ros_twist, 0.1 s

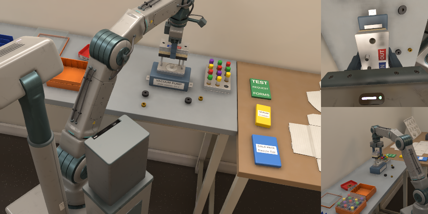R 117 -532 156, -1 1 -100, -56 83 1, 54. Base. Camera -530 353 931, 43 -56 -70, -73 -67 9

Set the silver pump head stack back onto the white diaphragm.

twist: {linear: {x: 0.005, y: -0.005, z: -0.028}, angular: {x: 0.00, y: 0.00, z: 0.00}}
gripper: {position: 0.044}
cmd_vel: {linear: {x: 0.000, y: 0.000}, angular: {z: 0.00}}
